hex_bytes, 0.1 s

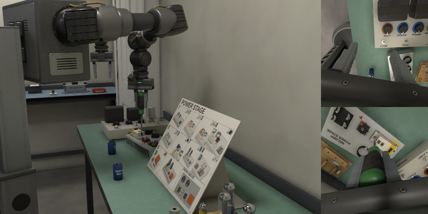R -89 289 1512, 0 100 0, -98 0 21, 29. L -295 179 1730, 0 100 0, 100 0 8, 60. Base. Camera 490, 0 19 98, 100 1 0

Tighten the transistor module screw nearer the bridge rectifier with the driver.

7FE7FC80680B7EC56FFF280080080080080080073C800800800
